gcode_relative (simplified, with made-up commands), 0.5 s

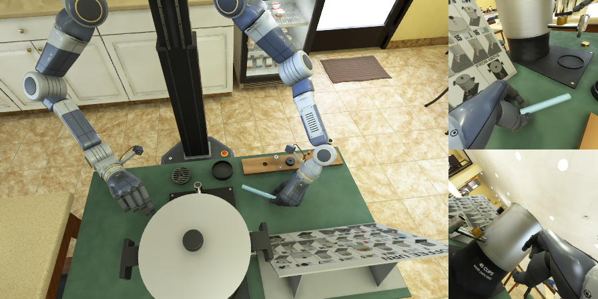R 568 -81 185, 68 41 -61, 39 50 77, 30, tips 15 15 124, 15 78 125, 7 44 74, -10 40 66, -21 39 59. L 490 311 18, -22 -41 -89, -88 47 0, 4, tips 16 -32 125, 16 -58 125, 7 -44 65, -10 -41 58, -22 -41 53. Base. Camera 830 113 807, -59 4 -81, 10 100 -2

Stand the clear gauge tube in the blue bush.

T1 G91 G1 X0.0 Y0.0 Z0.0 A0.0 B0.0 C0.0 S30.2
T2 G91 G1 X11.9 Y-10.4 Z33.5 A12.6 B-7.0 C-7.4 S0.0
T2 M100 (thumb) 0.0 3.0 1.0
T2 M100 (index) -1.0 -2.7 1.1
T2 M100 (middle) 0.1 -0.2 3.1
T2 M100 (ring) 0.3 -1.2 0.9
T2 M100 (little) -0.5 0.1 1.2
